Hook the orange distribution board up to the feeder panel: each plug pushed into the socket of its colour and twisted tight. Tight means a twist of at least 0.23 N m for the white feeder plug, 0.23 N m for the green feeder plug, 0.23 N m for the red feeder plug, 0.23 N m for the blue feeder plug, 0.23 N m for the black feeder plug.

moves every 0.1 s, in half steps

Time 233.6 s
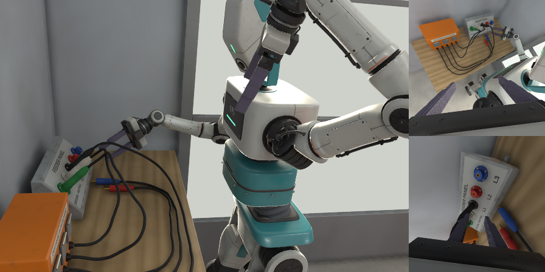C522 R416656569434540436535591521044e532646626 L529553452474590535519469593128e598542404

R526514505544474527500
R527520493545474530500
R527524485546474528500e513492512
R528528481544474527500
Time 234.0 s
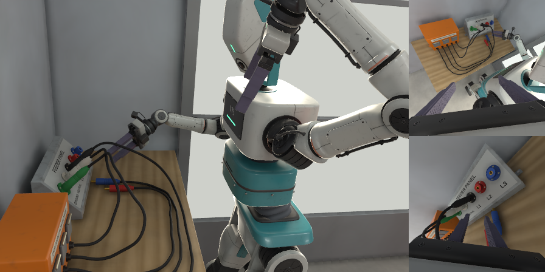C522 R422660568437548439508582556044e535642630 L529553452474590535519469593128e598542404

R529530479544474527500
R531530480546472528500
R528528481546472528500
R528528481544474527500e502466530
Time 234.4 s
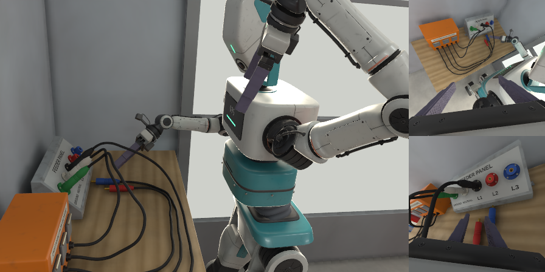C522 R427666564438554443481560578044e538639633 L529553452474590535519469593128e598542404

R527526481544476527500e491446543
R527526481544474527500e482444541
R528526481542474527500e481454530
R526526483541476524500e482466520
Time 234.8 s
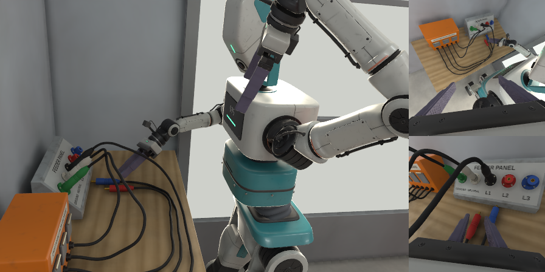C522 R434673560436559451452520586044e535628641 L529553452474590535519469593128e598542404

R518518487530482517500e483476514
R510510493519488512500e487484509
R505506497e493490504
hold
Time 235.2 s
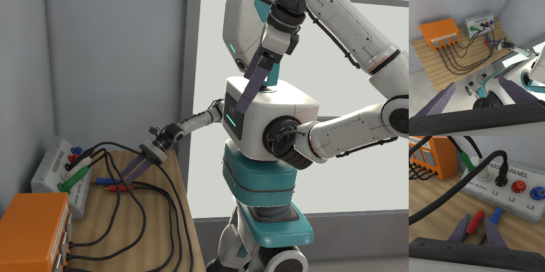C522 R437676558434560454443500582044e532625643 L529553452474590535519469593128e598541404

R500500500500500500500
hold
hold
R501502498500512500500
R501502496500528500500
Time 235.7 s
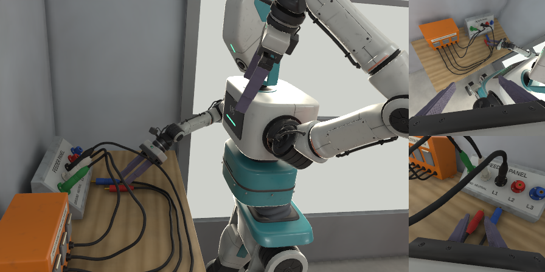C522 R437676557433560457446500584044e533628642 L529553452474590535519469593128e598541404

R501502496500542500500
R499502496500550500500
R491514495500542500500
R485528496500528500500
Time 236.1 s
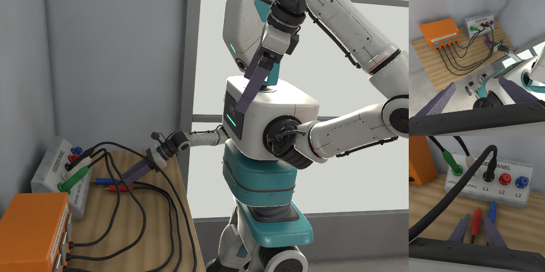C522 R437677556423560478473501596044e541649623 L529553452474590535519469593128e598541404

R480536496500514500500e503534453
R480536496e499518475
R487526496
R492514498500498500460
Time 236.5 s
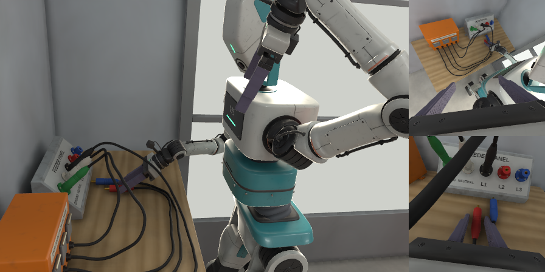C522 R433684556422560485482500598044e541654616 L529553452474590535519469593128e598542404

R496506501500500500460
R498502501500500500460
hold
R500500500500500500474
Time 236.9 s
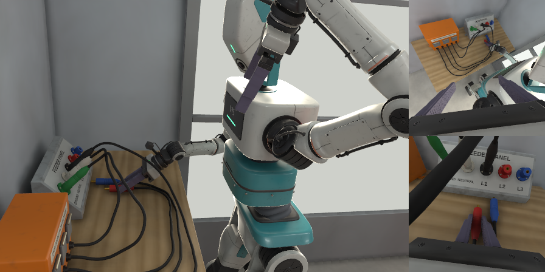C522 R432685556422560485481500598026e540654616 L529553452474590535519469593128e598542404

hold
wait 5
R502490501
R506476502
R506460514499500498500
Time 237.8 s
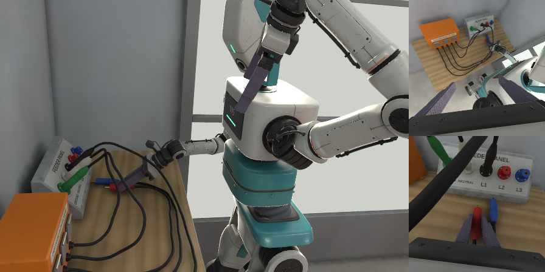C522 R433684556422560485481500598026e540653617 L529553452474590535519469593128e598542404

R504448528496502493500
R497446553494504484500e468466545
R486448571491506474500e454456551
R469446562487508467500
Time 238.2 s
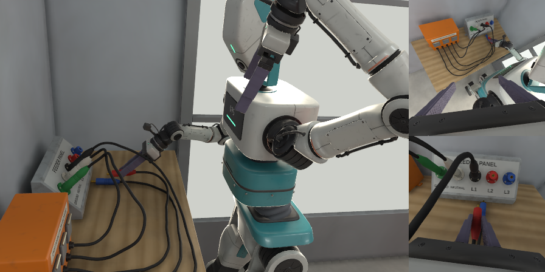C522 R432672567429569484485507599026e533646626 L529553452474590535519469593128e598542404

R457442541485510460500
R448438520481510457500
R443436504481510457500e366468461
R438436497482512455500e362458443
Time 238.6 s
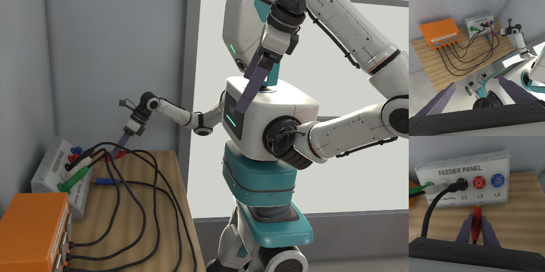C522 R421659573453585479498523597026e507638624 L529553452474590535519469593128e598542404

R435432495480512455500e369440436
R437440496482510461500e390426449
R443460496484508468500e418420468
R452484499490506478500e447436480
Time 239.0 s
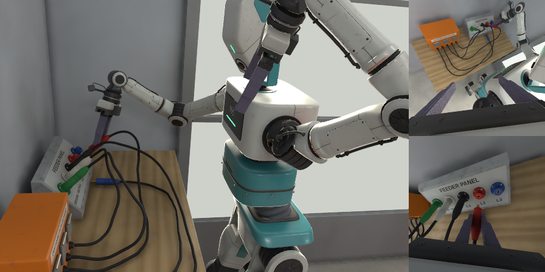C522 R408647571480593469514534593026e483622613 L529553452474590535519469593128e598542404

R463504499493504488500e470462483
R475514499498504493500e484484485
R484512499499504498500
R492506500498502499500
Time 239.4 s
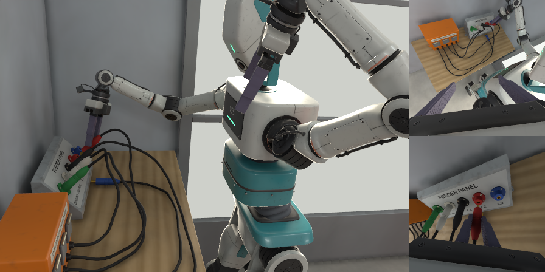C522 R402649571486593467519535592026e478617610 L529553452474590535519469593128e598542404

R498500499
hold
R500498500501500498500
hold
